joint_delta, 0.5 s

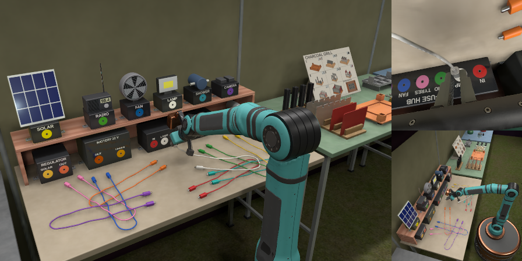R joints -11 -5 120 15 18 -19, 715 150 69, 70 22 -68, -31 95 -1, 12. Base. Camera -638 446 819, 86 -25 -45, -28 -96 -1

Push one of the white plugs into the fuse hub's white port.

R483548469410472620488 B500500500
